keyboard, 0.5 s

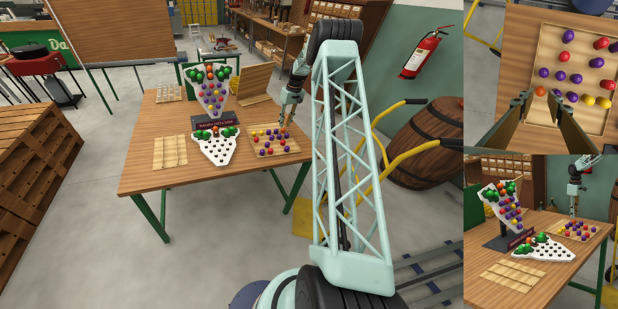R 364 689 1008, -1 100 0, -97 -1 -24, 40. Camera 1591, 0 70 71, 100 0 0

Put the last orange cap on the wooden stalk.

> d2 f10
